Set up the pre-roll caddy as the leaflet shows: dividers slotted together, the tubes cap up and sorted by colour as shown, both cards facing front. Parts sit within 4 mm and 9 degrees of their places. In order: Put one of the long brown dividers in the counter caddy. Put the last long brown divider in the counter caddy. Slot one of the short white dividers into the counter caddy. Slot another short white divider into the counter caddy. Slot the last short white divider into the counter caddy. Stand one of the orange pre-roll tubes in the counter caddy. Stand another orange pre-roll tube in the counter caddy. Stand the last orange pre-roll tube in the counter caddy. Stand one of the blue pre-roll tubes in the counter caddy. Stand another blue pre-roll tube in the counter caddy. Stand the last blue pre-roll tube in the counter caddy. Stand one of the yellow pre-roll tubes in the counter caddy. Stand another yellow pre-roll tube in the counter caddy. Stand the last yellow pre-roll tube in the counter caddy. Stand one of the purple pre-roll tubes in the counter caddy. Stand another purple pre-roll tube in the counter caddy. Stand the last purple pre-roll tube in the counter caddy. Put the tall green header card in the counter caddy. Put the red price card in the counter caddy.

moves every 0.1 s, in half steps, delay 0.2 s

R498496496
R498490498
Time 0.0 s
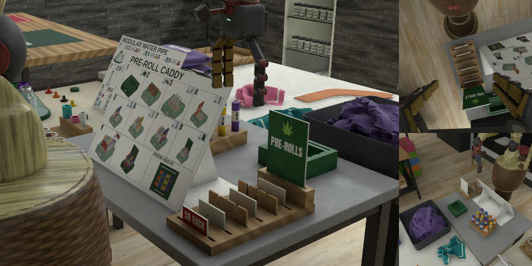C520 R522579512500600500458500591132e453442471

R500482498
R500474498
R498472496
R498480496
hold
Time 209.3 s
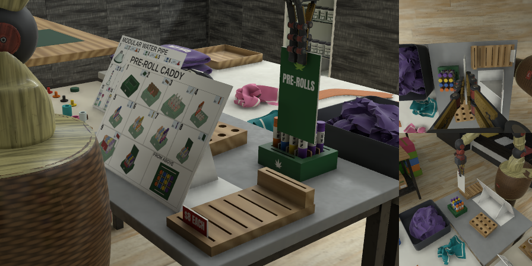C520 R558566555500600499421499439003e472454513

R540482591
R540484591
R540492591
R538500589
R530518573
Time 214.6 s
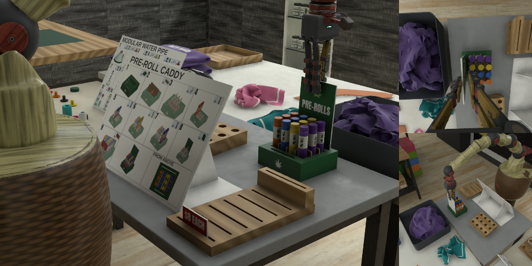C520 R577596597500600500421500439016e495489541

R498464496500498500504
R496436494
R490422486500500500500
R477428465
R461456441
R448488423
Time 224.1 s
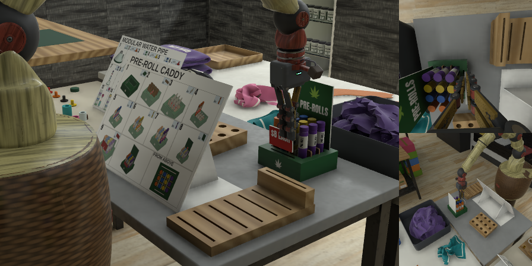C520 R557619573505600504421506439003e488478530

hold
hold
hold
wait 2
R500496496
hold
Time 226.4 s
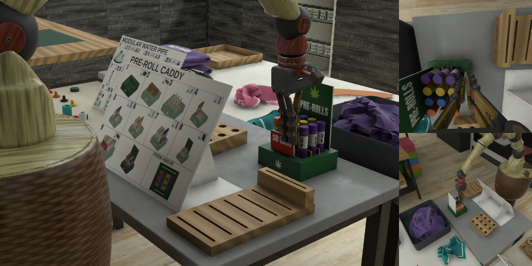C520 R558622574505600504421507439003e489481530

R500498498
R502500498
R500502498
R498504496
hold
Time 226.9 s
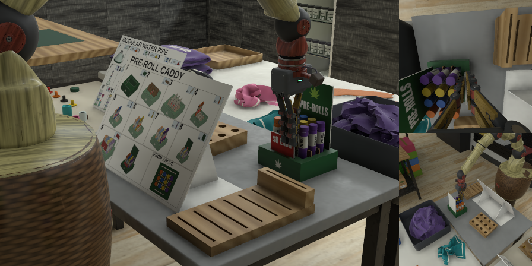C520 R559623574505600504421507439003e489481531

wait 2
R498496498
hold
R498502498
R498508498
R498512496
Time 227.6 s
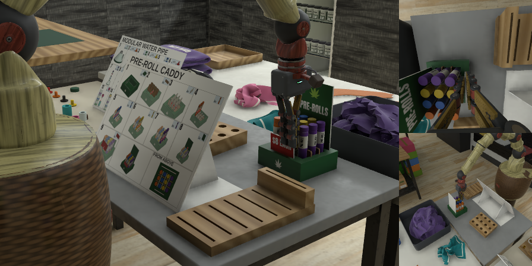C520 R559624574505600504421507439003e490482531

R500510496
hold
hold
hold
R498498498500500500514
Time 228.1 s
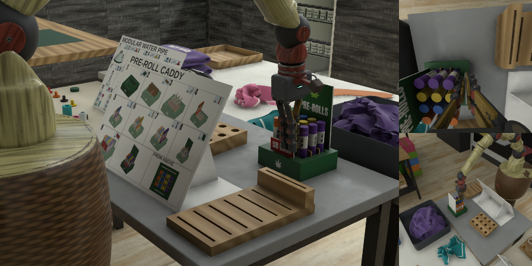C520 R559627574506600504421507439003e491484531

R498498498500500500503
hold
hold
hold
hold
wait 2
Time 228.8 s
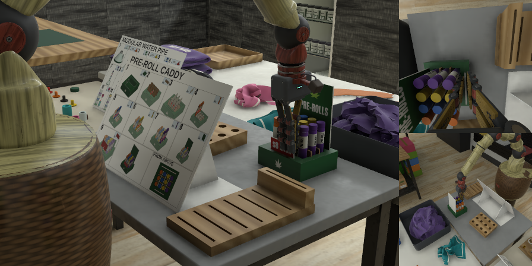C520 R559627574505600504421507439008e491484532

hold
R498482496
R496466496
R494442494
R488422490500500500522
R486404488
R484394486498500502500
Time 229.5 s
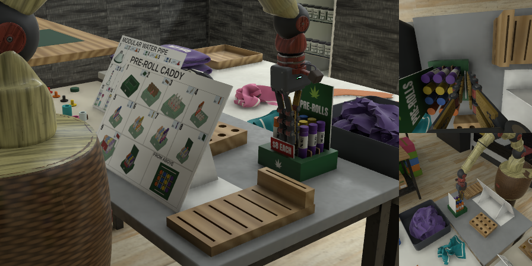C520 R558619573506600504421507439008e488480530

R484390486498500504500
R486390488498500506540
R488390488496500506540
R490390490496500506540
R492394494496500506540
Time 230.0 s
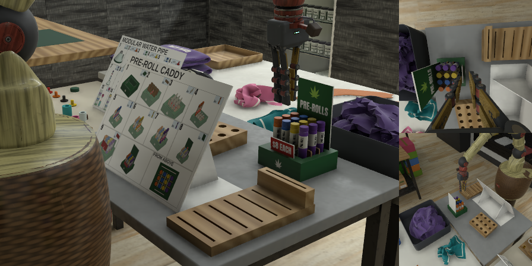C520 R554592570504600503421505439024e477464523

R494400496496500506540
R496424496498500504534
R498450496
R500476496498500502500
hold
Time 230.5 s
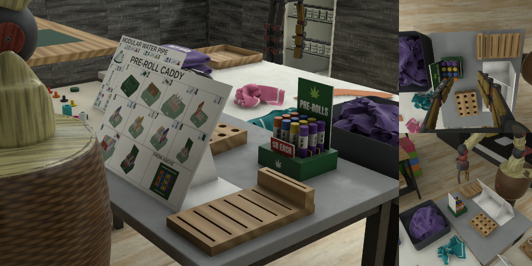C520 R552568569501600501421501439068e470456519

hold
hold
Re510498504
hold
hold
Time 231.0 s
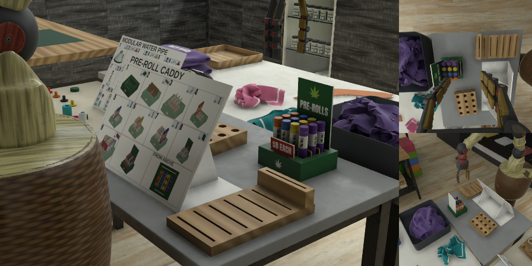C520 R553567569500600499421500439080e470455519

hold
hold
hold
hold
hold
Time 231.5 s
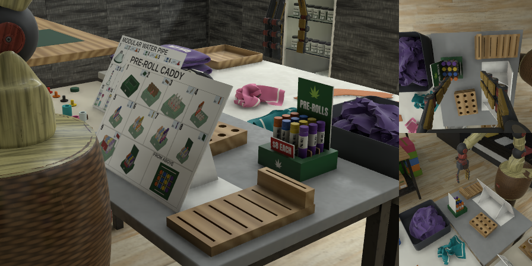C520 R553567569500600500421500439080e470455519

hold
hold
hold
hold
hold
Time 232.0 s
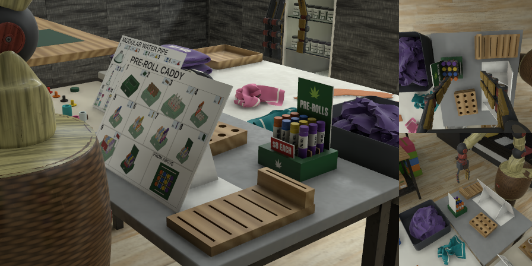C520 R553567569500600500421500439080e470455519

done
